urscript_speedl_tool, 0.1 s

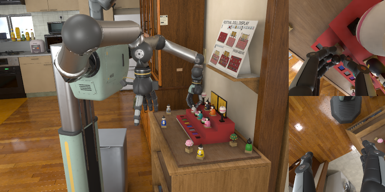R -14 358 901, 0 100 0, 36 0 93, 126, tips 0 -75 145, 23 74 147, 0 74 147, -23 74 147. L 313 591 1610, -8 100 0, 80 6 -59, 16, tips 0 16 145, 23 -10 146, 0 -17 147, -23 -10 146. Base. Camera 727, -1 30 95, 100 4 0

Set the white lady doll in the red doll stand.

speedl(in_tool([0.003, 0.001, -0.001, 0.00, 0.00, 0.00]), a=5) # right
rq_move(0) # right
set_thumb([0.000, 0.000, 0.000]) # right
set_index([0.000, 0.000, 0.000]) # right
set_middle([0.000, 0.000, 0.000]) # right
set_ring([0.000, 0.000, 0.000]) # right
speedl(in_tool([0.011, 0.001, 0.008, 0.03, -0.19, 0.01]), a=5) # left
rq_move(254) # left
set_thumb([0.000, 0.000, 0.000]) # left
set_index([0.000, 0.000, 0.000]) # left
set_middle([0.000, 0.000, 0.000]) # left
set_ring([0.000, 0.000, 0.000]) # left
set_base([0.000, 0.000, 0.00])
